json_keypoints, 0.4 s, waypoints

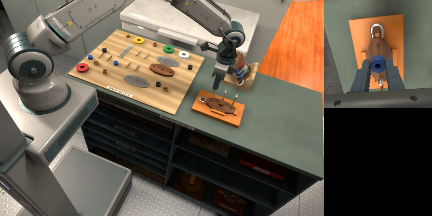R 428 -519 941, -1 0 -100, 100 -4 -1, 22. Base. Camera -315 -535 1585, 62 20 -76, 38 -92 7
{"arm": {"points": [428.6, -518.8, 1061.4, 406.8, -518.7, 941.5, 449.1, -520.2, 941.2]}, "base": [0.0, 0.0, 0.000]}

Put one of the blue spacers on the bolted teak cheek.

{"arm": {"points": [428.8, -519.0, 1041.9, 418.1, -519.3, 922.0, 438.1, -520.0, 921.9]}}
